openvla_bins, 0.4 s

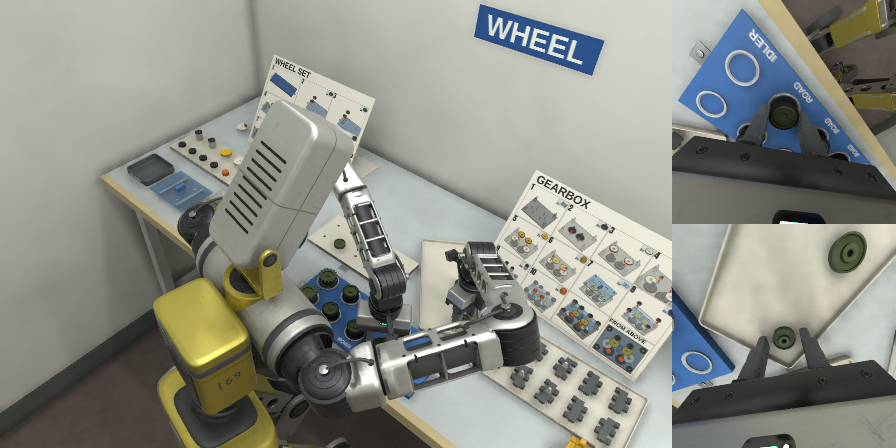R 302 220 1267, 0 73 68, 78 -43 46, 43. L 100 266 1184, 0 73 68, -99 -9 10, 39. Base. Camera 1045, 0 -73 -68

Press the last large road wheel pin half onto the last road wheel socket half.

128 128 128 128 128 128 101 128 133 134 128 128 128 67 128 128 128
